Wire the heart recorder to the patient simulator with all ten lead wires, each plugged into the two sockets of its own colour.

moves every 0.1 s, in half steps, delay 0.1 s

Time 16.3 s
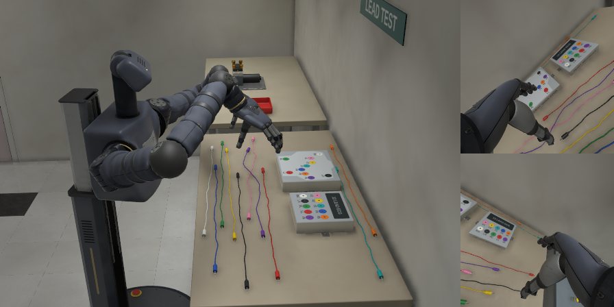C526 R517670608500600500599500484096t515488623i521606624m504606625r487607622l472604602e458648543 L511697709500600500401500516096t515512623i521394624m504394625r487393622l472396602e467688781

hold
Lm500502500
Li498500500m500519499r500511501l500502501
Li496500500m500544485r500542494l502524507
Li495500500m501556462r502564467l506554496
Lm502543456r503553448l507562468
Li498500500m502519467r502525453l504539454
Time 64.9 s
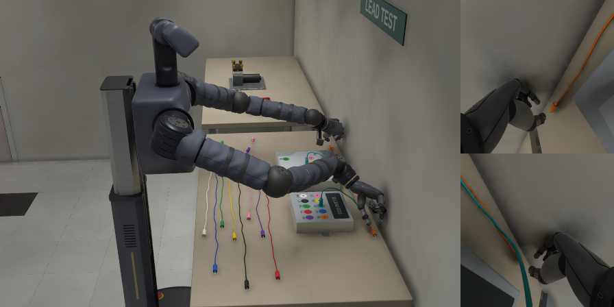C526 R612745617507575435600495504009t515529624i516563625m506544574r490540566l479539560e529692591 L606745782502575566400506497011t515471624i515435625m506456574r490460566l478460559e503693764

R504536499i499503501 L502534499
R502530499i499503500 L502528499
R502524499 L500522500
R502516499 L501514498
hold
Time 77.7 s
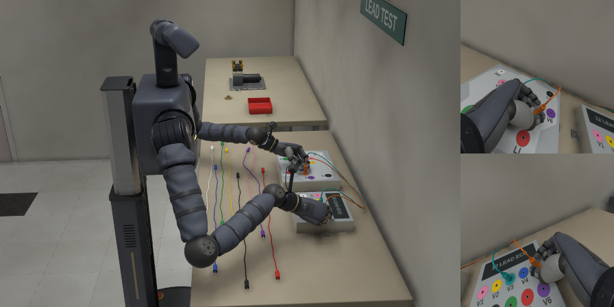C526 R572739624542561567583504444007t514531624i516563625m506544572r490541563l478540557e475722549 L565738706548558434419500441008t514469624i516437626m506456572r490460564l478461558e454721766

R501476504485500504500m500500502r500499501l501500501 L503480495518500512500e541484512
R502478506485500504500r500499501 L505480495518500514500
R501486504488498503500 L503484495513500509500
R500494500r500500501l500499501
hold
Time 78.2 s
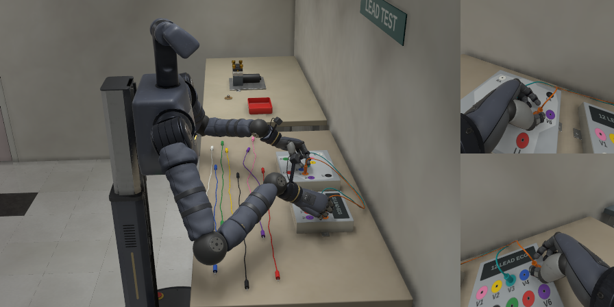C526 R572735625540570559583500444007t515531625i516563625m506544574r490540565l479540559e481720551 L566734705543570443420501441007t515469624i516437626m506456574r490460566l478461559e463718767

hold
R499498504t500503500i500499500 L499500498t500498500i500503500
R502498506t500506500i500496500 L501500496t500496500i500505500
Li500505500
Ri500496500 L499500498t500496500i500504500
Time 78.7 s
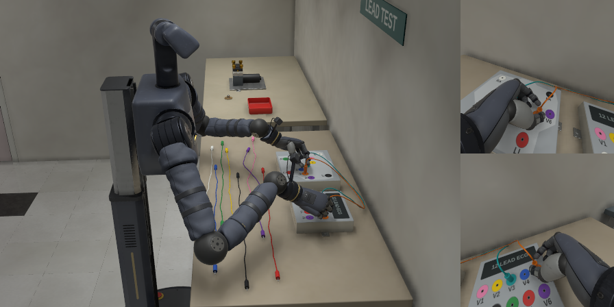C526 R572734625539570559583500445004t515533625i516562625m506544574r490540566l479539560e481720551 L566734705542571443420501441005t515468624i516440626m506456574r490460566l478461559e464719767

R498500501t500502499i500499500 Lt501500500
Rt501508497i501494498m500500499r500500499l500501499 Lt501495499i501507498m500500499r500500499
Rt500502499i500498499m500499500r499500500 Lt501490497i502512496m500500497r500500497l501499498
R500502500t500508498i501492498m500500498r500500498l500501498 L500504500t501491497i502510496l501499497
R501506496t501514495i502486495m500500497r500500497l501500497 L501506502t500493498i501507498m500500497r500500497
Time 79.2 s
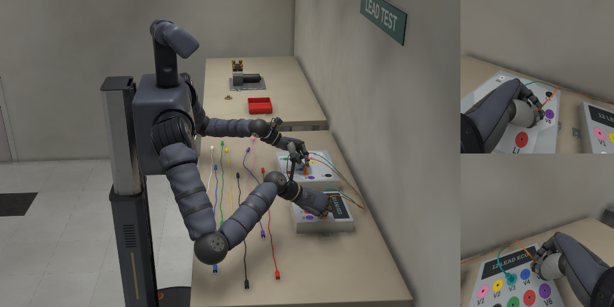C526 R572734626539570559583500445000t515539623i516557625m506544574r490540566l478539559e481721551 L566734704542571443420501441000t515463624i516445625m506456573r490460565l478461559e464719767

R500510494t502516494i503484494m500500497l501500497 L500510506t500494498m500500497r500500497l501499498
R500516494t502516494m500500497r500500497 L500516506t500492498i501508497m500500497r500500497l501499498
R499522496m500500497r500500497l500500498 L499522504t501490497i502510496m500500497r500500497l500500498
R501526498m500500497l500500498 L501526502m500500497r500500497l500500498
R502530499m500500497r500500497l500501498e496502499 L501530502m500500497l500500498
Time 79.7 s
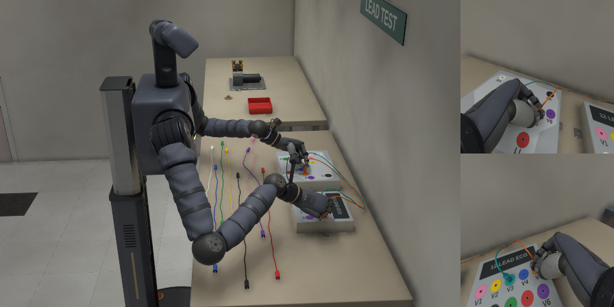C526 R572735625540570560583499445000t518541623i517556625m506544570r490540562l479540556e480721550 L565735705543570443419501441000t517464624i517447625m506456568r490460561l479460555e462719767

R502534499 L502534501t499488496i501511496m500500497r500499497l500499498
R502534499t498514494i502486494m500500497r500501497l500501498 L502534501m500500497l500499498
R502534499 L502532499t498493498i500506498m500499498
Rt496508497i500492497m500501497l500501498 Lt498495498i501505498m500500501r499499500l500500501
Rt495504499i498496499m500501500r499501500l501500500 Lm500500502r499499502
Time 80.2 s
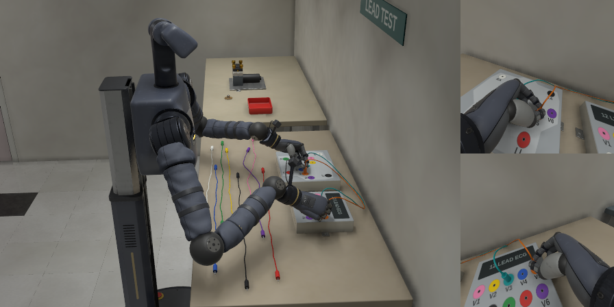C526 R572736624541569560583498445000t521540623i518556624m506544565r490541557l478541552e479720550 L566737706544569443419502441000t518463624i517446625m506455564r490459557l478459552e461719766

Rm500500502r499501502l500500502 Lm500501503
Li500506498r500500502l501501501
Rt496506498i500496499m500499503r500500503l500499502 Lm500500502l501501501
R502520501 Lm500500502r500500502l501501502
R501510504 L500526500
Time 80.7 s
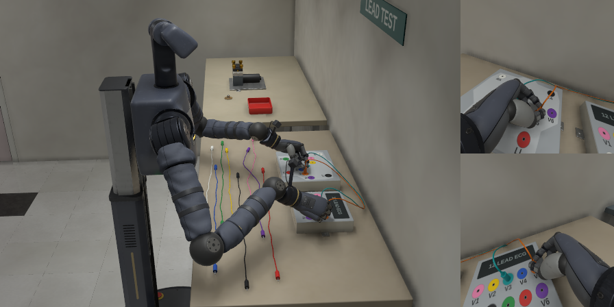C526 R572737624541569560583499445000t520539624i516555624m506544567r490542560l478541554e479721550 L566737706544569443419502441000t518463623i517446625m506456567r490459560l479460554e461720766

R501506504 Lr500500501
R501504504m500500501l501500501
R501508502
R501516502t498506498i501495498
R501520502t498508498i501493498
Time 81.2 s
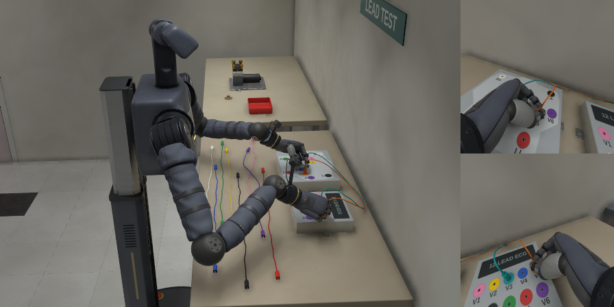C526 R572737625540570559583499445000t518539624i516556625m506544568r490542561l479540555e480721550 L566737706544569443419502441000t518464623i517446625m506456568r490459561l479460555e461720767

R500526500t498506498i501495498
R500526500
R501526502
hold
hold
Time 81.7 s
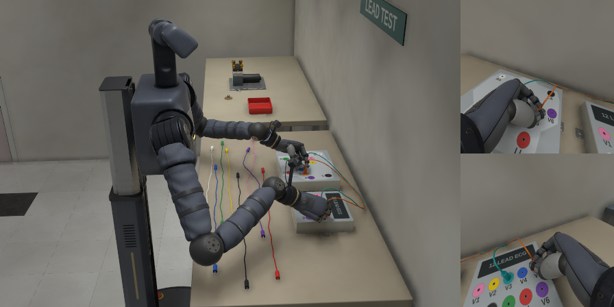C526 R572737624541569560583499445000t519539624i517556624m506544569r490542561l479540555e479721550 L566737706544569443419502441000t518463623i517446625m506456568r490459561l479460555e461720766

hold
R502508499t497505498i500496499 L500508500t497495499m500500501
R502494499t496501499i499499500m500500502r500499501l500500501 L500492500t497498500i499501500m500500502r500501502l500500501
R502490499t497494500i499504500r500498503l500500502 L502490499t497504500i498494500m500500502r500500502l500500502
R499486498t498491501i499508501m500501503r500499505l500500503 L499488502t498507500i498490500m500499503r500499503
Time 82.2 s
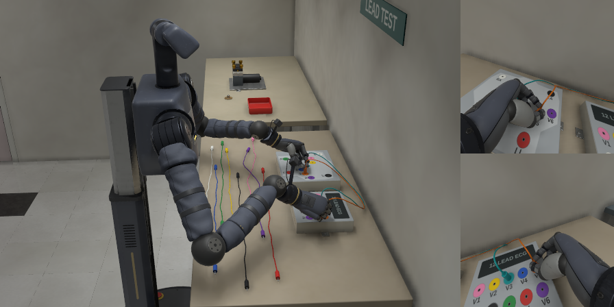C526 R572736625539570559583500445000t517538624i516556625m506544570r490541562l479540556e480721550 L566736705542570443419501441000t516464624i516445625m506456570r490459562l479460556e462719767

R489470489t499491501i499508501m500500502r500499503l500500502e505482482 L488470510t499507500i499490500m500500502r500500502l500500502
R477450477496500501500m500500502r500500502l500500502e504470470 L482452517504502501500m500500502r500500502l500500502
R462430469485500506500m500500502e513460465 L477436515515506502500m500500502
R450422468476498511500t500499500m500500502l500499501e527454470 L475430507526510505500m500500502r500501501
R437438468467496515500 L471444500535514507500r500501501l501501501
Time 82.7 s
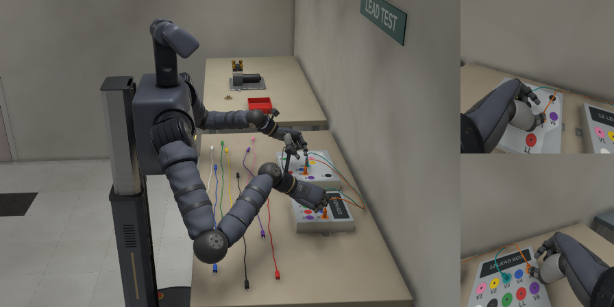C526 R566724619537575554583498445010t515529625i515564625m506544573r490540566l478540559e482715545 L562725709540575447418504443011t515471624i515435625m506456573r490459565l478460559e464714772

R431464469463494517500 L472466495540516508500m500501501
R444498476472496512500l501500500 L478494496531512506500
R464522483484498509500 L485512498518508503500
R483522492491498505500 L491514498509504502500
hold
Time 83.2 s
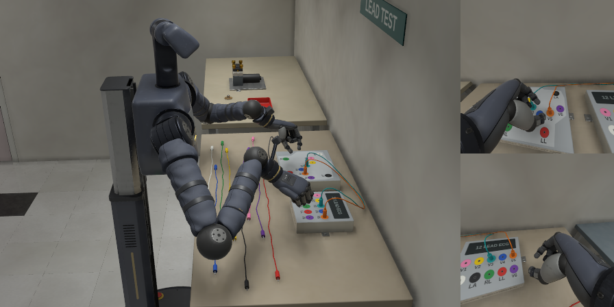C526 R551721612527589536585495448011t515529625i515565625m506544574r490540566l479539559e484708540 L555721709532588465412514454011t515472624i515435625m506457575r490460566l479461560e470708775

R500502500
hold
B499500501
B495500510
B488500526
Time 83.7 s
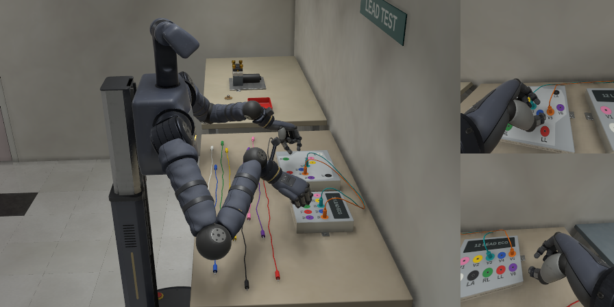C526 R551721613527590535586495449011t515529625i515565625m506544574r490540566l479539559e484708540 L555721709532588466412514454011t515472624i515435625m506457575r490460566l479461560e469708775

L497498503 B480499547
R495498504 L493498504 B474498564
L493498504 B471498573
R499498502 L497500503 B471497572
B474498566
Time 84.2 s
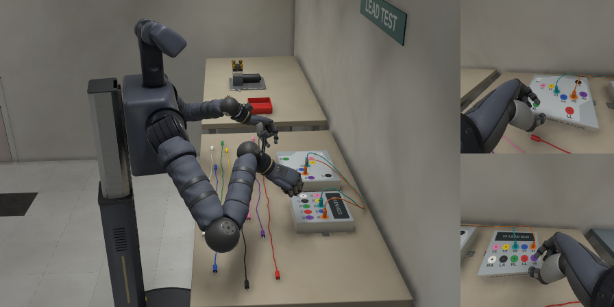C526 R544721632521590539593494464011t515529625i515565625m506544574r490540566l479539559e490708547 L532721728537588471421514440011t515472624i515435625m506457575r490460566l479461560e441708778

B479498553
B486498534
L504500499
R503502497 L505502496
L507502496
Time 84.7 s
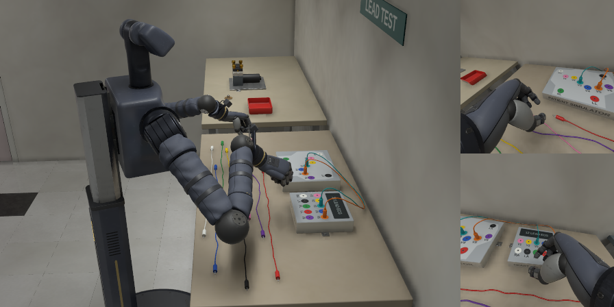C526 R539721646515590542597494476011t515529625i515565625m506544574r490540566l479539559e497708557 L513721739541588477430514430011t515472624i515435625m506457575r490460566l479461560e412708776

R501502498
hold
hold
hold
hold
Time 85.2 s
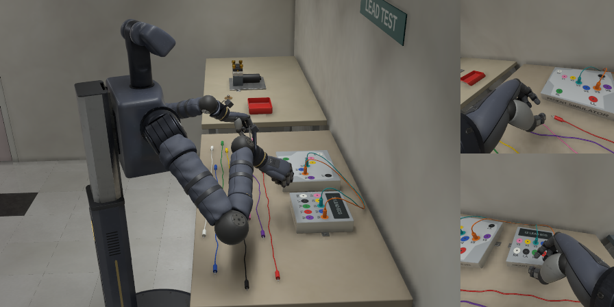C526 R539721645515590542597494476011t515529625i515565625m506544574r490540566l479539559e496708556 L514721739541588476430514430011t515472624i515435625m506457575r490460566l479461560e413708776

R500498500 L500498500 B500500500
R500490500e500490500 L500490500e500490500
R500478500e500478500 L500478500e500478500
R500466500e500466500 L500466500e500466500
R500454500e502460501 L500454500e502460501
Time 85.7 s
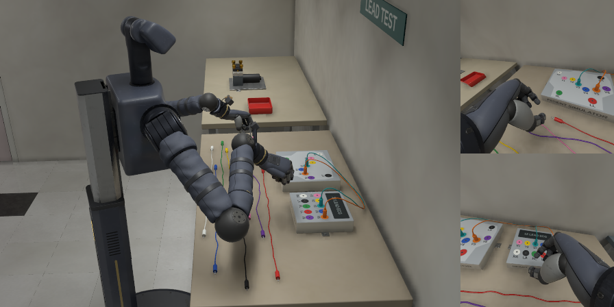C526 R539718645515590542597495476011t515529625i515565625m506544574r490540566l479539559e496706556 L514718739541588476430514430011t515472624i515435625m506457575r490460566l479461560e414706776

R500446500e505456503 L500446500e504456501
R500452500e502456501 L500452500e502456501
R498458501e500458500 L500458500e500458500
R498462501e498460499 L500460500e498460501
R500460500e498458499 L500460500e498460501
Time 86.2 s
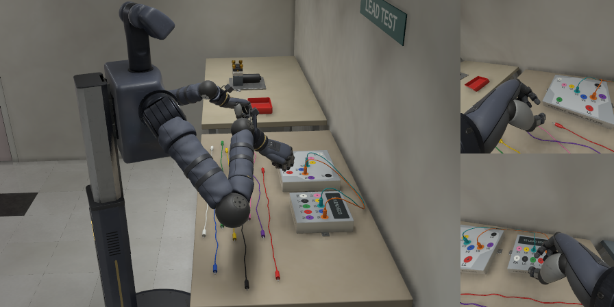C526 R539705645515590542597494476011t515529625i515565625m506544574r490540566l479539559e497694557 L514705739541588476430514430011t515472624i515435625m506457575r490460566l479461560e414694777

R500456500e500458500 L499458498e500458500
R500458500e500458500 L500458500e500458500
R500458500e500458500 L500458500e500458500
R500458500e500458500 L500458500e500458500
R500458500e500458500 L500458500e500458500
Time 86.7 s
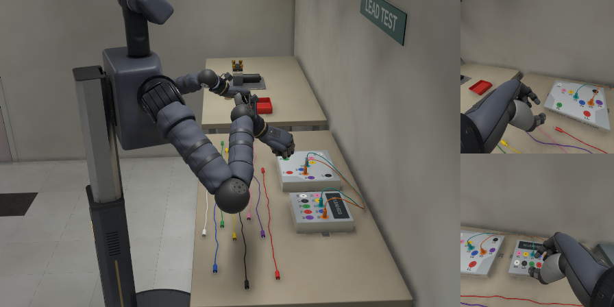C526 R539693645515590542597495476011t515529625i515565625m506544574r490540566l479539559e497683557 L514694739541588476430514430011t515472624i515435625m506457575r490460566l479461560e414683777

R500462500e498458499 L500460500e498458501
R500470500e495460495 L500470500e493460498
R500484500e495472495 L498484501e493474498
Re498490499
L500500500
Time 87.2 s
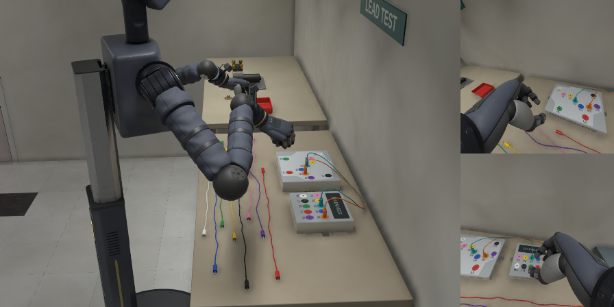C526 R539686645515590542597494476011t515529625i515565625m506544574r490540566l479539559e496673556 L514686739541588476430514430011t515472624i515435625m506457575r490460566l479461560e413673776

R500498500
hold
hold
R499500498
R499506496498500501500
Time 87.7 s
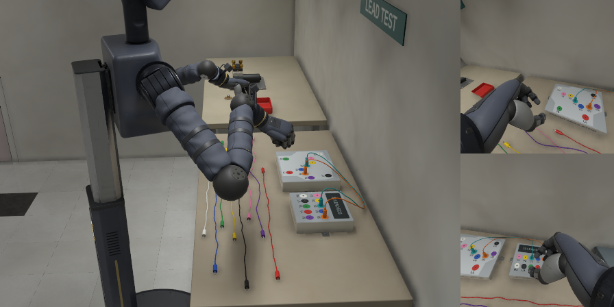C526 R539686645515590542597495476011t515529625i515565625m506544574r490540566l479539559e496673556 L514686739541588476430514430011t515472624i515435625m506457575r490460566l479461560e413673776

R500514494496500499500e490510501
R499526488491502498500e482520501
R497536482489502499500e473524499
R495548474485502498500e464526498
R491558469481504497500e455530496
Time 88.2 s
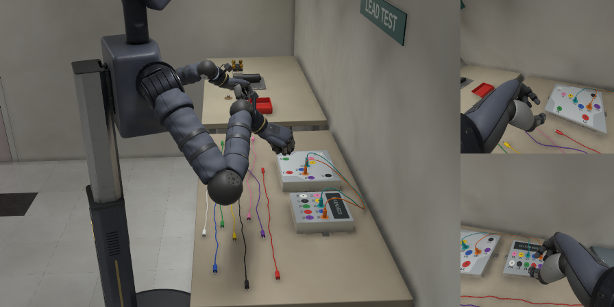C526 R539693642516592535597492476011t515529625i515565625m506544574r490540566l479539559e492676556 L514686739541588476430514430011t515472624i515435625m506457575r490460566l479461560e413673776

R485566461477504498500e447532496
R478572452473504499500e436532493
R472578444469502500500e428532493
R462580438465502501500e421528491
R452582430461502503500e414522491
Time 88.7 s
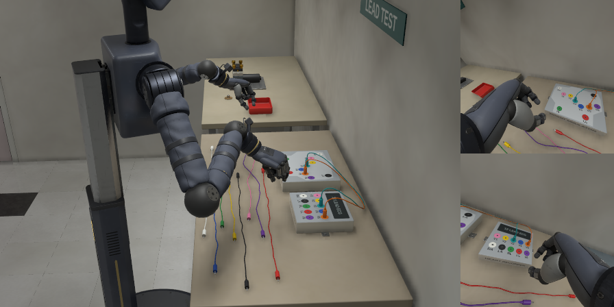C526 R533712628517598511596486476011t515529625i515565625m506544574r490540566l479539559e477684554 L514686739541588476430514430011t515472624i515435625m506457575r490460566l479461560e413673776

R443578422457502504500e410516490
R435572416454500505500e406510489
R426564415452498507500e406502489
R420556414453496509500e406492489
R416546415453496509500e408486490
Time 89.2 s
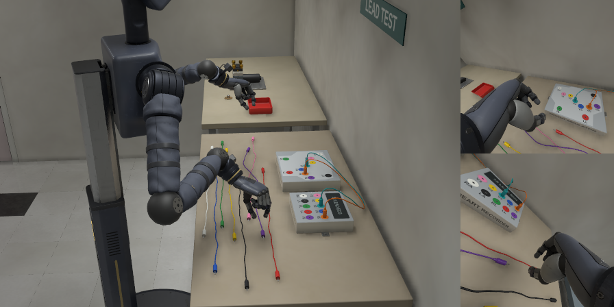C526 R516731605512595471597482483011t515529625i515565625m506544574r490540566l479539559e452687551 L514686739541588476430514430011t515472624i515435625m506457575r490460566l479461560e413673776

R417536419453494511500e412482491
R419526425456494512500e419478493
R423516432458494512500e428474495
R431508440461494511500e436472495
R440502448468494511500e447474496
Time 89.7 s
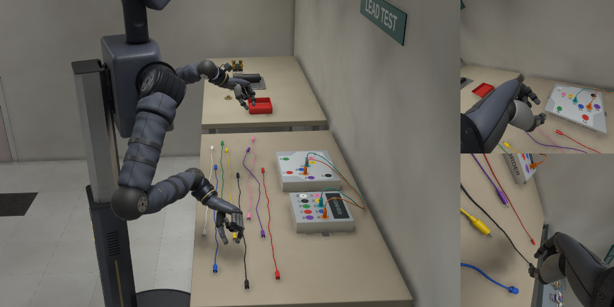C526 R493738584506577436599488495011t515529625i515565625m506544574r490540566l479539559e430682548 L514686739541588476430514430011t515472624i515435625m506457575r490460566l479461560e413673776

R449500458474494509500e457476495
R460498470479496506500e468480497
R474498480487496504500e479486500
R487498489493498504500e487494499
hold
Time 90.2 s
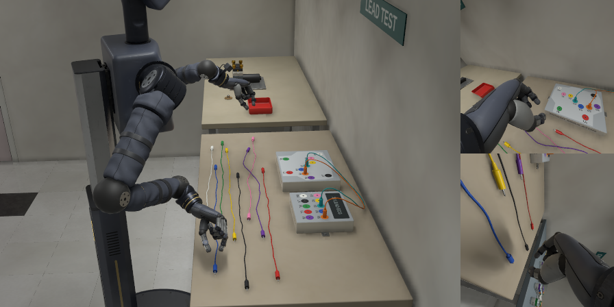C526 R482738575504563423600495501011t515529625i515565625m506544574r490540566l479539559e419676547 L514686739541588476430514430011t515472624i515435625m506457575r490460566l479461560e413673776

hold
hold
hold
R500502500 L487510497514506506500
R500504500 L474520497529512515500
L465518495539516520500
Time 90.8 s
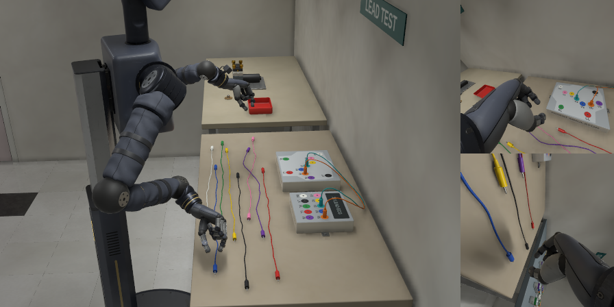C526 R482738574504563422600495501011t515529625i515565625m506544574r490540566l479539559e418676547 L512688739537591482427516433011t515472624i515435625m506457575r490460566l479461560e414673776

L461512494546520524500
L457506493553522527500
L454506492556522528500
R500502500 L450512491556524530500
R500504500499500498500 L446522492556524530500e522498498
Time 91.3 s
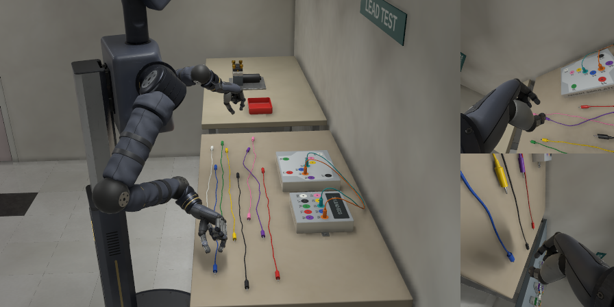C526 R482738574504563422600495501011t515529625i515565625m506544574r490540566l479539559e418676547 L500691739515596521412523458011t515472624i515435625m506457575r490460566l479461560e419671777

R500504500 L444538493556524528500e513502494
R498506501 L442556493556522528500e502512491
R499510502 L443586495553520527500e489522484
R501512502 L446612494548520524500e480530481
R500514500 L457628495537516521500e479534477
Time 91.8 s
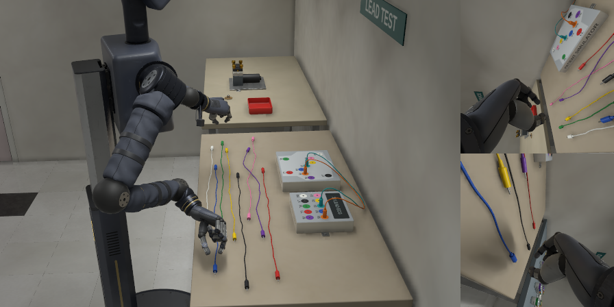C526 R482740575504563422600494501011t515529625i515565625m506544574r490540566l479539559e418676548 L484706739502576565402513488011t515472624i515435625m506457575r490460566l479461560e421673775

R500514500 L470630496527512515500e484532473
R502514499 L481624497515506508500e489530474
R502514499 L489612499507504504500e493528475
R500512500 L496590499e497522480
R500508500 L498564501
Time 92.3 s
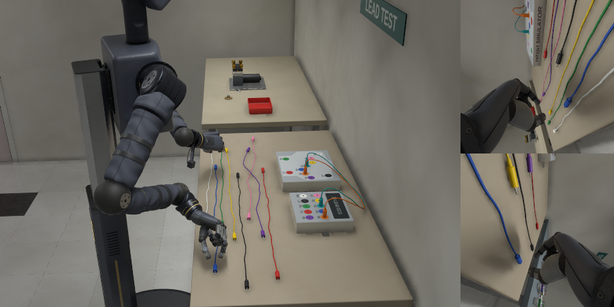C526 R482744575504563422600494501011t515529625i515565625m506544574r490540566l479539559e419678549 L478740739501562578400505498011t515472624i515435625m506457575r490460566l479461560e417683767

L498534501
L498512501
hold
hold
R499516498 L502516499
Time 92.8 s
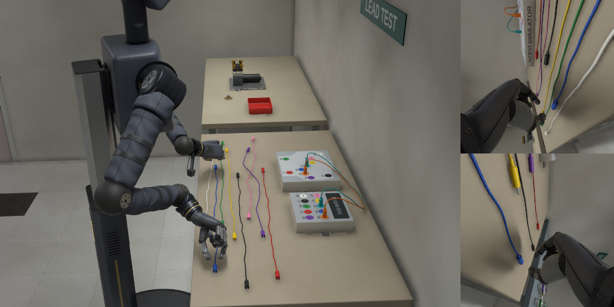C526 R482744575504563422600494501011t515529625i515565625m506544574r490540566l479539559e419678550 L478744739501563578400505498011t515472624i515435625m506457575r490460566l479461560e416684766

R499532496 L502532499
R499536498 L501536498
R500532500 L500532500
R501526502 L500528500
R500520500 L500522500
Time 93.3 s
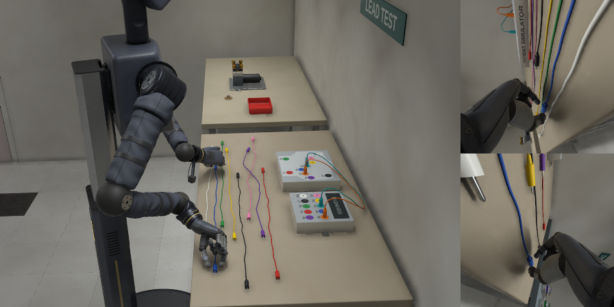C526 R482753574504563422600494501011t515529625i515565625m506544574r490540566l479539559e419681552 L478753739501562578400505498011t515472624i515435625m506457575r490460566l479461560e417687763

R500512500
L498504501
Lt503500501
Rt503500500
Rt504500500
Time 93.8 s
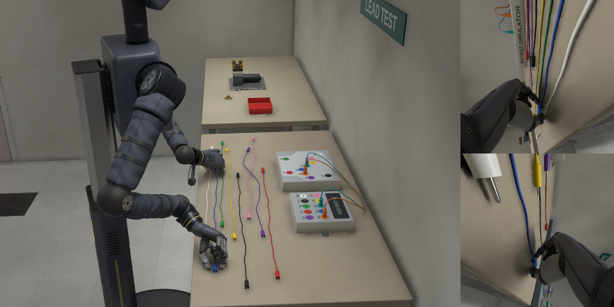C526 R482754574504563422600494501010t512529624i515565625m506544574r490540566l479539559e419682553 L478754738501563578400505498010t513471624i515435625m506457575r490460566l479461560e417687763

L501502502t505501501
Rt503505500i500495500 Lt503496500i500504500
Lt502495500
Ri501494500 Li500504500
R500502500t503505500i501494500 Lt503495500i501504500
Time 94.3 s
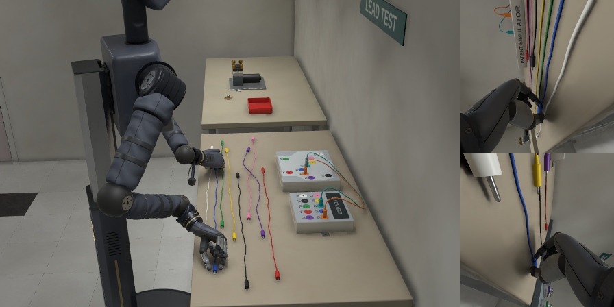C526 R482754574504562422600494501005t513532624i515561626m506544574r490540566l479539559e419682553 L478754738501563578400505498006t512468624i515438625m506457575r490460566l479461560e417687763

Rt502505500 Lt503495500i500504500
Rt502502500i501495499 Lt503497500i500503500
Rt502507498i501490497m500500498r500501499l500500499 Lt503494499i500505499m500500499l500500499
Rt503510496i503486495m500500497r500500497l500500497 Lt504489497i502509497m500500497r500500497l500500498
Rt503511497 Lt504486496i502511496l501500497
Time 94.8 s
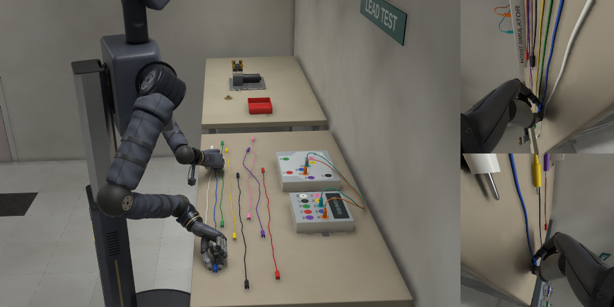C526 R482754574505562422600494501001t513535624i516559626m506544573r490540565l479539559e419682553 L478754738501563578400505498002t512466625i516441625m506457574r490460566l479461559e417687763

Ri502486495m500500497r500500497 Lm500500497r500500497
Rm500500497r500500497l501501498 Lm500500497r500500497l501499497
Rt502511497m500500497l501501498 Lm500500497r500500497
Rm500500497r500500497l501501498 Lm500500497l500500498
Rm500500497r500500497l500500498 Lm500500497r500500497l500500498
R501494504502500501500 L504492499498500501500
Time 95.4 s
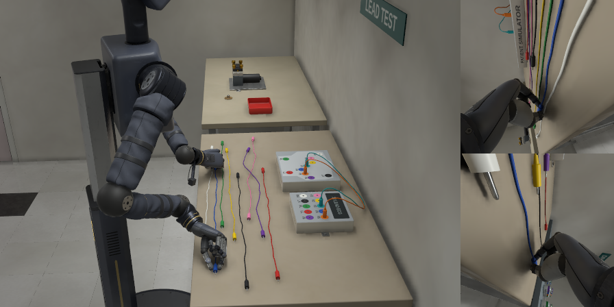C526 R482754574505562422600494501000t514536624i516558626m507544568r490540561l479540555e419682553 L478754739501562578400505498000t512465624i516442625m507456569r490460561l479460555e417687763

R506474513m500500497r500501497l500500498 L509472493m500500497r500499497l500499498
R519450524512500499500t502509497i502489496m500500497l500501498 L522450488487498497500t503490497i501508497m500500497l500499498e511484518
R535436538531502500500t501506498i501493498e512484476 L538436481468496497500t502493498i500505498m500500497
R553430549549504499500t501505499i501494499r499502500l500501500e521482471 L557432480453496495500t502494499i500504499m500499499r499498500l500499500
R566432558560504498500m500500501r499501501l500500501e527488476 L568432477442496493500m500499501
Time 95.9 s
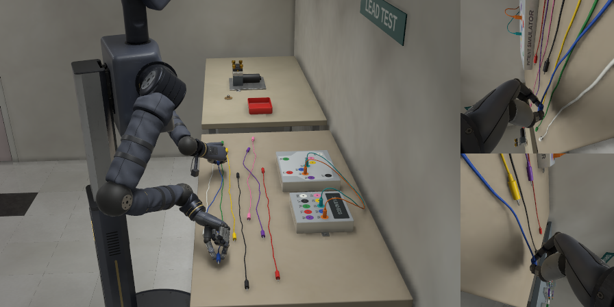C526 R486745579504571430600494500001t514535624i516558626m507544564r490541557l478541552e420680550 L483745736501571570400506496001t514465624i516442625m507456565r490459557l479460552e418684766

R574436564563504497500i501494498m500500502r500501502l500499502e532496481 L577436477436496493500m500500502r500499502l500500502
R579440567565504496500t501505499m500500503r500500502e538502487 L580440475434496494500t501495498
R580446569565504496500i501495498r500500502e542508493 L585446476433496492500t501494498i501507498
R581450569565504496500t500505498m500500502l501500501e545512498 L585450476435494491500t501493498i501508498
R584454572565506496500t500507498e547520505 L587456476436494493500t501491497i502509497m500499499r499500498l500500499
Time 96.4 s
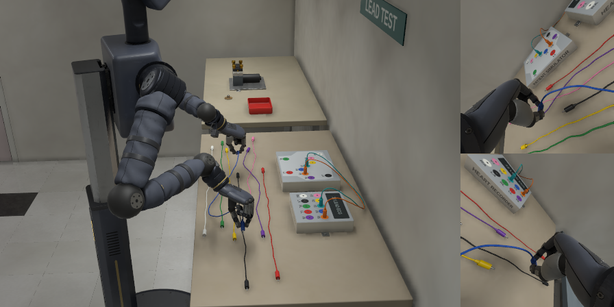C526 R506730598505598480599493492002t514534625i516558626m507544567r490542559l478540554e429679546 L503729727504598520401507488001t514465624i516441625m507456566r490458559l478459554e422675774

R587458573565506496500t500509497i501492498e551526513 L592460472436496493500t501490497i502510497m500499498r499499498l500499498
R590464577563504497500t501511497i501490497m500500498r500500498l500501499e553532520 L594464472436496493500t501489496i502510496r500499498
R590468579562504497500t502512496i502488496m500500497r500501497l500501498e555536532 L596468471438496492500t501488496i501511496m500500498r500499498l500499498
R588474577555504497500 L592472472444496493500
R583480574547504497500t502511497m500500497r500501498l500500498 L586480472455496494500
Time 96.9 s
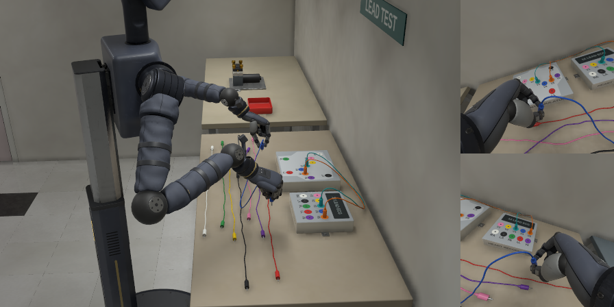C526 R530718621509592537599497485001t513535624i516558626m507544566r490542558l478541553e444687550 L528718717510592463402503481001t514464624i516442625m507455564r490457557l478458552e431672774

R573488567537502498500m500501498 L576486475465496495500
R557494555523500500500 L560492477479498498500
R537498537510500499500 L539498483489498499500t502490497i501509497
R516500518t502509497i501491497r500500499l500501499 L516500491t502494498i501505498
Rt502506498i500495498l501500500 Lt502495499i501504499m500500501r500500501l501501501
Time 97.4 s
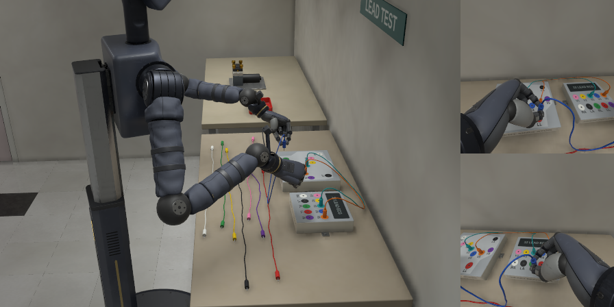C526 R548714637511578562598500483001t514535624i517557626m507545563r490543557l478541551e457695562 L547714710514578439402500478001t513464624i516442625m507455563r490457556l478458551e442674768

Rt502505499i500496499m500499502r500499501l501500502 Lm500500502r500501502l501501502
Rm500499503r500499503l501499503 L498500501t501494499m500501503r500501503
Rt501506498i501494498 Ll501501502
Rm500500502
R500502500t500505498r500500501
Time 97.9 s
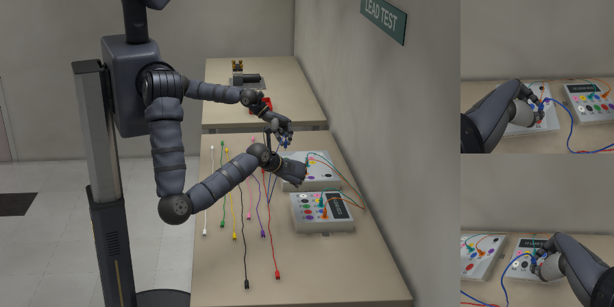C526 R548714638511578562598500482002t514535624i516558626m507544566r490542559l479541553e457695563 L547714710514578439403500477001t514465625i516441625m507456566r490458559l479459553e443674767

Rt500506499m500500501
hold
hold
hold
hold
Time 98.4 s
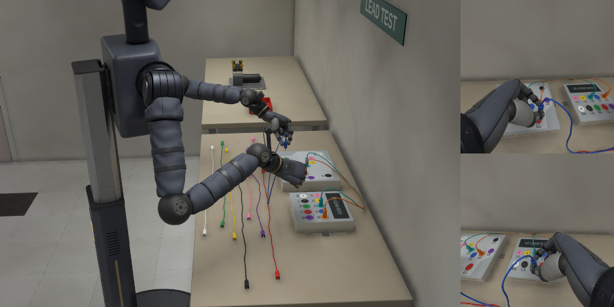C526 R548714638511578562598500482002t514534625i516558626m507544567r490542559l479541554e457695563 L547714710514578439403500477001t514464625i516441625m507456566r490458559l479460554e443674767

R514500498502516501500 L509500504500494500500
R530498496502532501500 L521500507500484500500
R536498496501546502500t502507498 L525500508498476499500
R536500496500554500500i500495499e489540603 L527502509498472499500
R533502499500562500500t502508497i500494498e499530600 L525502508499468498500
